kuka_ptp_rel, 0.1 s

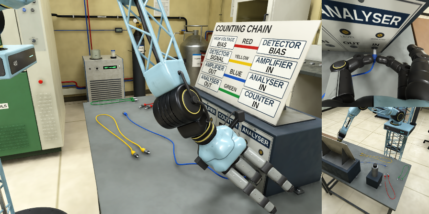R joints 29 64 -18 90 -65 -38 127, 790 -491 54, 69 -6 -72, 5 -99 13, 5, tips 0 -17 159, 30 95 176, 0 11 161, -30 95 176. Torso joints 656. Camera 442 -917 418, 24 91 -33, 97 -26 0

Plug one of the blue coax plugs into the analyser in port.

GRIP(0.0)
SET_middle({middle_x 0.0, middle_y -1.7, middle_z -1.4})
